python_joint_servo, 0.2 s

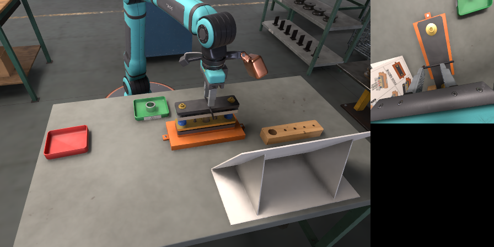R joints -36 11 82 0 87 -69, 636 418 184, 0 0 -100, -97 -26 0, 40. Camera 1274 381 668, -72 -5 -69, -8 100 1
arm.servo_j([-0.630, 0.191, 1.433, -0.005, 1.511, -1.202])
arm.gripper.move(0.040)

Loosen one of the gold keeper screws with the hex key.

arm.servo_j([-0.625, 0.209, 1.408, -0.003, 1.518, -1.749])
